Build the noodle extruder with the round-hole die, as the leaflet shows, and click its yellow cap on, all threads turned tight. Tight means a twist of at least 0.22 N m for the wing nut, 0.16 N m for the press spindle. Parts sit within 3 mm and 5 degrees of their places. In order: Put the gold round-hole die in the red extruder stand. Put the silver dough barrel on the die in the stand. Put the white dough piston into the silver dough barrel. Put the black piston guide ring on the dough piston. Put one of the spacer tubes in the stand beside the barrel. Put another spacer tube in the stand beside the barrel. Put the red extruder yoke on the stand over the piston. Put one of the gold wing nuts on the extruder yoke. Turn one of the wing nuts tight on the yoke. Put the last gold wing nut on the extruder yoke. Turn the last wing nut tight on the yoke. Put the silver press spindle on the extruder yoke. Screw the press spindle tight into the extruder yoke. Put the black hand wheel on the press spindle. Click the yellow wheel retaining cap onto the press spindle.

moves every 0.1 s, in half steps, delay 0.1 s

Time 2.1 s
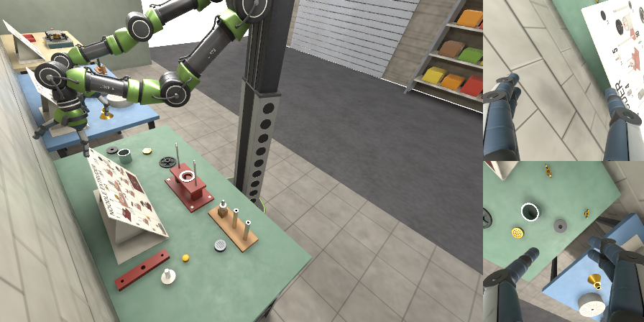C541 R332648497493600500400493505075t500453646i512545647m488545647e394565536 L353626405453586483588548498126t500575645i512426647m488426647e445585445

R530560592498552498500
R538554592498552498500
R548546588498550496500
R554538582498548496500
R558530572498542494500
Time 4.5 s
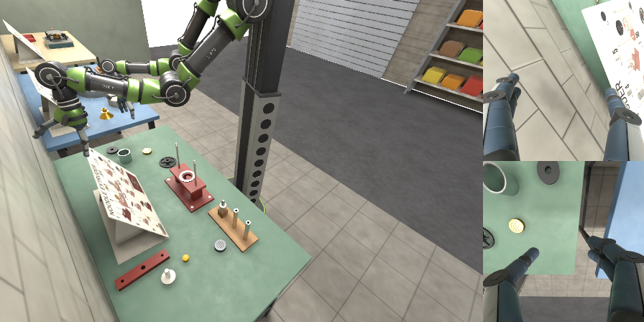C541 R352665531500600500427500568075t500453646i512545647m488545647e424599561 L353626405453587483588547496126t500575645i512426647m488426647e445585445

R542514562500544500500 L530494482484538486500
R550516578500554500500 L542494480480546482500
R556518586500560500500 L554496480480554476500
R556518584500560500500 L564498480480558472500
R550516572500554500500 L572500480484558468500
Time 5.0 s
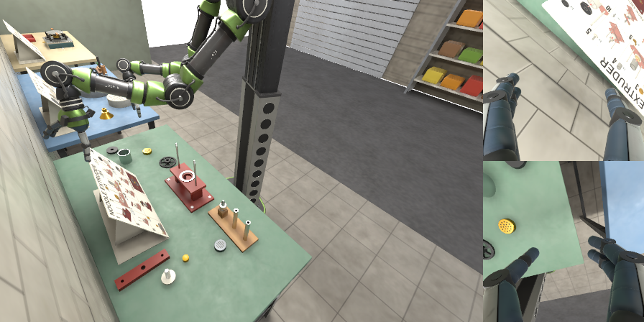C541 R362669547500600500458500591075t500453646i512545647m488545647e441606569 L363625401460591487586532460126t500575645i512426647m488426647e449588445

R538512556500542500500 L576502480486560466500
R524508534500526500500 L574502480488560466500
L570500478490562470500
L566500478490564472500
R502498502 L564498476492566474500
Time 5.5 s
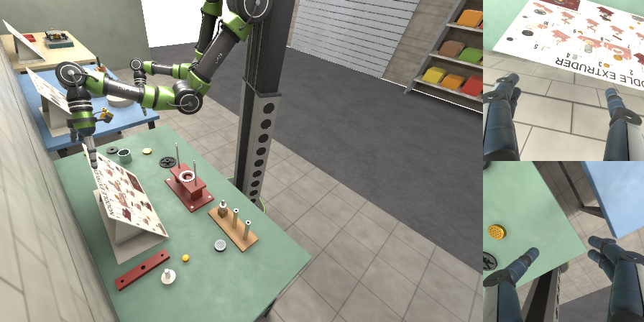C541 R367671554500600499477501597075t500453646i512545647m488545647e449608571 L378625397478597493562509422126t500575645i512426647m488426647e456594446

L566500478494566474500
L566498476496566476500
L564498478498562478500
L558498480500558480500
L548500484502550484500
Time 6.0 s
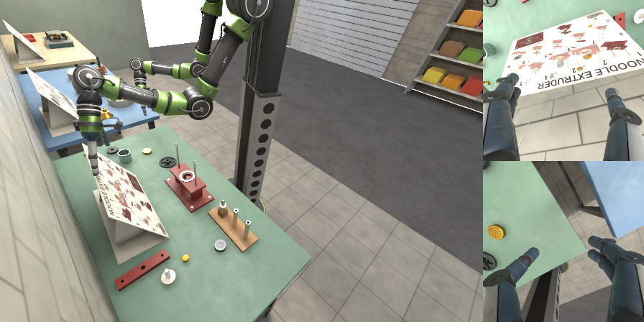C541 R367671554500600500477500597075t500453646i512545647m488545647e449608571 L392625392494600498519499402126t500575645i512426647m488426647e465599447

L538498486502540488500
L524500492502524492500
L512498496
hold
hold
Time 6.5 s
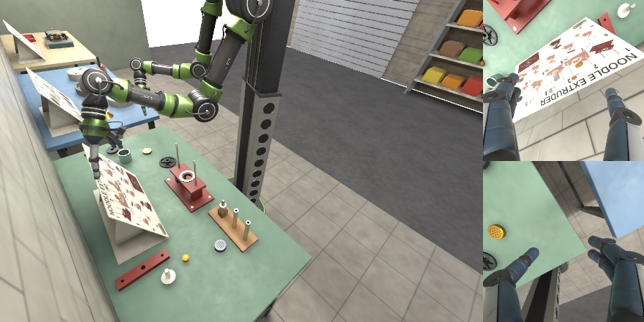C541 R367671554500600500476500597075t500453646i512545647m488545647e449608571 L397625390500600500500500400126t500575645i512426647m488426647e468600447

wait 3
L504498502
hold
L504498502
hold
hold
B499502504
B496508516
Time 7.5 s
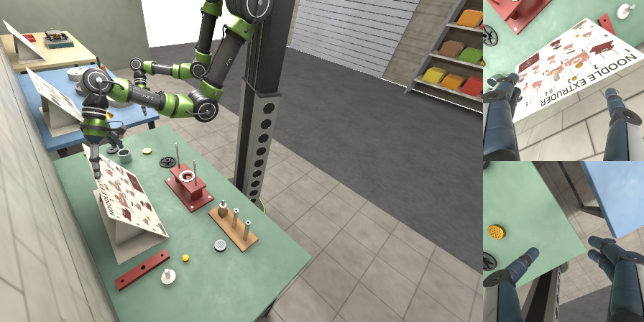C541 R367671554500600500476500597075t500453646i512545647m488545647e449608570 L398625390499600500501500400126t500575645i512426647m488426647e469600446

B492517532
B489525547
B486531558
B484534565
B483535566
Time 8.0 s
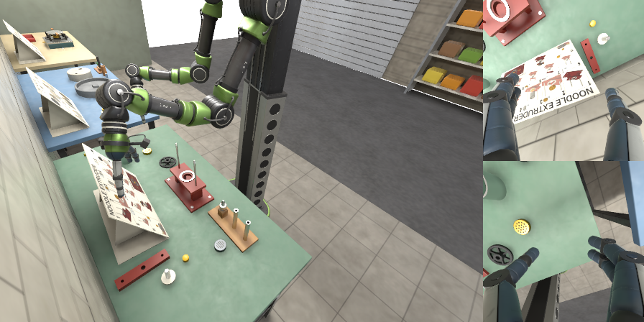C541 R374671522501600500461501592075t500453646i512545647m488545647e454608549 L431625365500600500517500401126t500575645i512426647m488426647e496601431

B484533563
B486529555
B489522544
B493514529
hold
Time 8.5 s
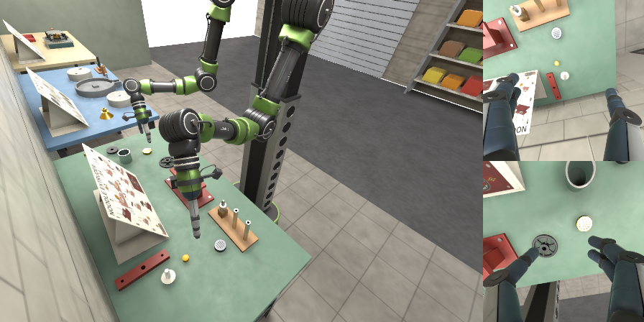C541 R391670484500600500443500582075t500453646i512545647m488545647e461608529 L479625342499600500537500407126t500575645i512426647m488426647e525600421

hold
hold
hold
hold
L510498500
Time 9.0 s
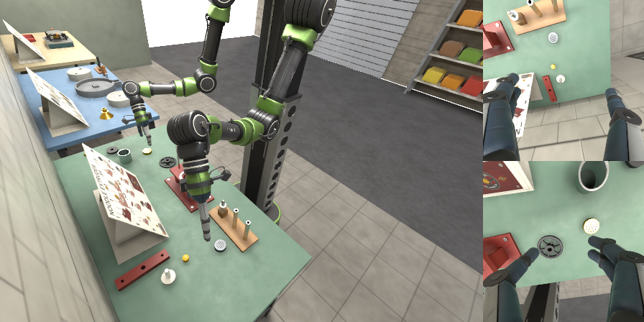C541 R390671483501600500442501582075t500453646i512545647m488545647e461608529 L479625342500600500538500407126t500575645i512426647m488426647e525600421

hold
hold
hold
hold
R492514516500512500500
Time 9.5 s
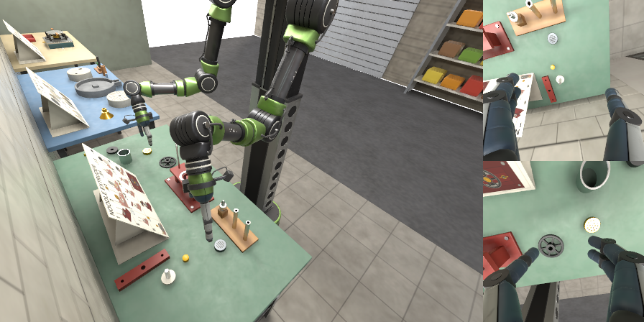C541 R391671483500600500442500582075t500453646i512545647m488545647e461608528 L480625342500600500538500407126t500575645i512426647m488426647e525600421

R484530530500528500500
R472550546500544500500
R462562558500556502500
R458570564500560502500
R458572564500560502500
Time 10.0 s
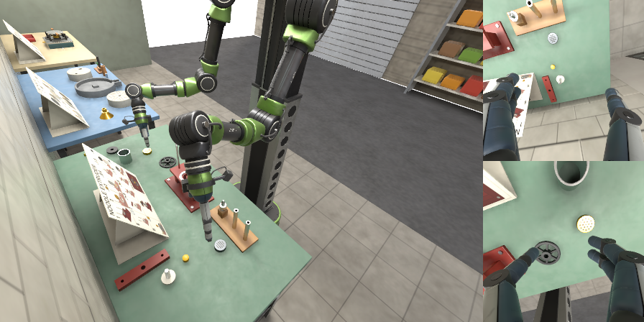C541 R386680491501600500466501594075t500453646i512545647m488545647e461608531 L480625342499600500538500407126t500575645i512426647m488426647e525600421

R462562556502554502500
R470548546502544502500
R482528528502526502500
R494512514500512502500
hold
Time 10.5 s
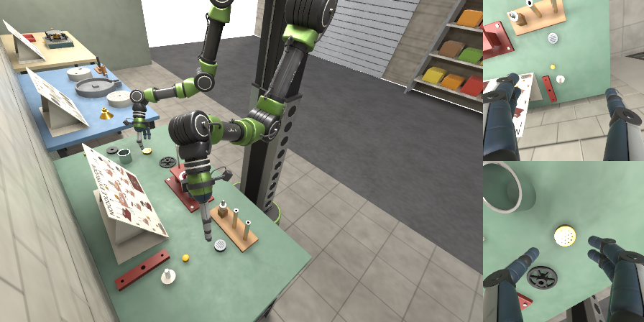C541 R379691501501600500499500600075t500453646i512545647m488545647e459608532 L480625342500600500538500407126t500575645i512426647m488426647e525600421

hold
hold
R504518500t500505500i500495500m500495500
R504540498
R504556498t500505500
